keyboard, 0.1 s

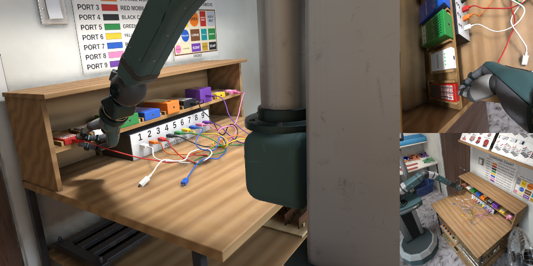R -318 214 865, -95 21 24, 30 83 47, 0, tips 19 42 124, 23 50 124, 7 56 126. Base. Camera 1117, -2 25 97, 100 8 0

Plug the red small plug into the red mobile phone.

> a1 f1 w1
